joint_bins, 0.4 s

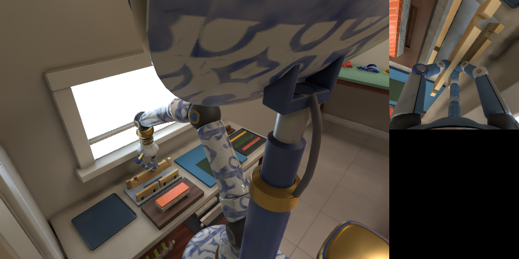R joints 13 37 24 86 -17 60 9, 581 28 106, 1 -1 -100, 100 10 1, 6, tips 0 -18 147, 6 5 146, -5 5 145. Torso joints 533. Base. Camera -149 341 798, 67 -52 -54, -62 -78 -1

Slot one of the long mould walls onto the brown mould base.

141 93 132 176 140 120 123 0 128 128 128 128 128 128 128 128 128 128 128 128 128
